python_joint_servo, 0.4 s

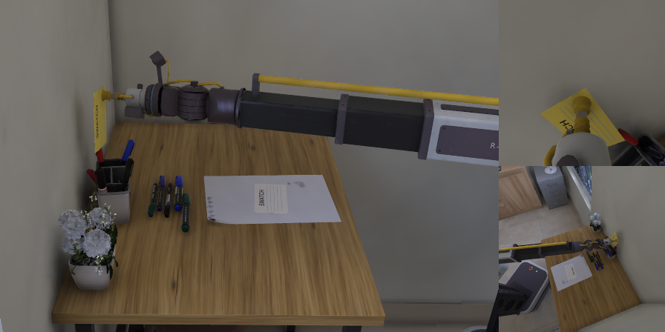R joints 59 89 141 178 -78 5 -73, 578 -839 256, 59 -81 0, -70 -52 -49, 0. Torso joints 522. Camera 1293 208 786, -66 -58 -49, -68 73 5
arm.servo_j([1.026, 1.551, 0.141, 0.178, -1.363, 0.092, -1.272])
arm.gripper.move(0.000)
torso.move(0.522)

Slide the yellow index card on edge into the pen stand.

arm.servo_j([1.023, 1.486, 0.143, 0.179, -0.792, 0.121, -1.846])
